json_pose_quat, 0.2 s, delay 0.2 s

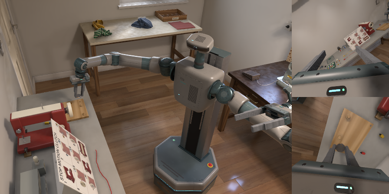R 593 -619 103, 13 -13 -98, 98 -15 15, 39. L 488 508 514, 81 -55 -22, -59 -70 -40, 128. Base. Camera 1283 722 1149, -58 -56 -59, -71 71 3
{"right": {"position": [0.593, -0.619, 0.103], "rotation": [0.091, 0.757, 0.647, 0.008], "gripper": 0.039}, "left": {"position": [0.488, 0.508, 0.514], "rotation": [0.054, 0.680, -0.382, 0.623], "gripper": 0.128}, "base": [0.000, 0.000, 0.000]}

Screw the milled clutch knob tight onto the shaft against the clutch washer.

{"right": {"position": [0.619, -0.558, 0.126], "rotation": [0.258, 0.689, 0.676, 0.030], "gripper": 0.029}, "left": {"position": [0.488, 0.508, 0.513], "rotation": [0.054, 0.679, -0.383, 0.624]}}
